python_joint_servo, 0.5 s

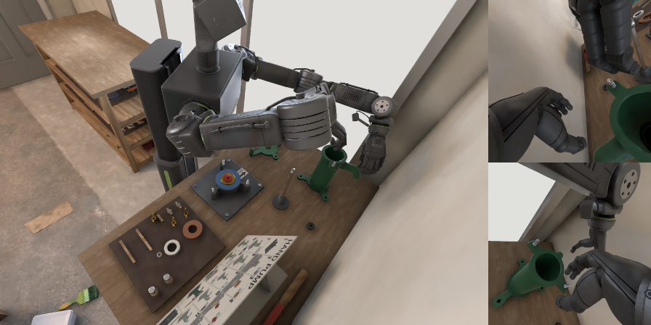R joints 122 13 -115 110 77 -69 94, 486 14 265, -1 -10 -99, 100 7 -2, 36, tips 12 15 104, 20 64 105, 5 64 105, -8 34 55, -18 33 50. L joints 77 12 -61 55 94 -77 -55, 617 -6 227, 6 -4 -100, 2 100 -4, 50, tips 13 -8 104, 18 -71 105, 3 -70 105, -10 -71 102, -23 -73 92. Torso joints 720. Base. Camera 285 -622 839, -9 63 -77, 97 23 7
right.servo_j([2.138, 0.227, -2.010, 1.924, 1.340, -1.210, 1.640])
right.gripper.move(0.036)
right.move_thumb(0.012, 0.015, 0.104)
right.move_index(0.020, 0.064, 0.105)
right.move_middle(0.005, 0.064, 0.105)
right.move_ring(-0.008, 0.034, 0.055)
right.move_little(-0.018, 0.033, 0.050)
left.servo_j([1.350, 0.206, -1.064, 0.958, 1.636, -1.348, -0.965])
left.gripper.move(0.050)
left.move_thumb(0.013, -0.008, 0.104)
left.move_index(0.018, -0.071, 0.105)
left.move_middle(0.003, -0.070, 0.105)
left.move_ring(-0.010, -0.071, 0.102)
left.move_little(-0.023, -0.073, 0.092)
torso.move(0.720)
base.move(0.000, 0.000, 0.000)

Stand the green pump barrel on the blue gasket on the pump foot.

right.servo_j([2.112, 0.016, -2.075, 1.763, 1.393, -1.236, 1.846])
right.move_thumb(0.012, 0.015, 0.105)
right.move_index(0.020, 0.063, 0.105)
right.move_middle(0.005, 0.063, 0.105)
right.move_little(-0.018, 0.033, 0.049)
left.servo_j([1.387, 0.290, -1.286, 0.907, 1.873, -1.358, -1.153])
left.move_middle(0.003, -0.071, 0.105)
left.move_little(-0.024, -0.072, 0.092)
